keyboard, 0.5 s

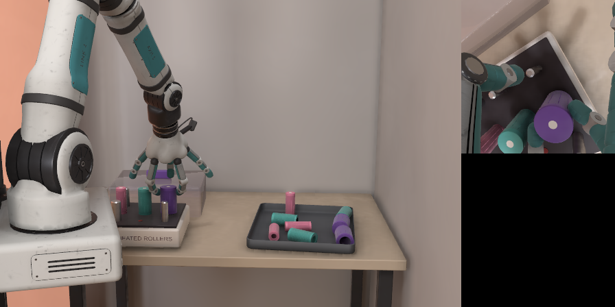R -152 426 1596, 0 93 38, 0 38 -93, 61, tips 0 -35 145, 98 -32 141, 25 30 146, -26 31 146, -93 -30 143. Base. Camera 554, 0 22 98, 100 0 0

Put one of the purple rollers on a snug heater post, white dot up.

> f3 x1 thumb 0 -3 0 index 4 -1 -3 middle 2 3 0 ring -2 3 0 little -5 -2 -3
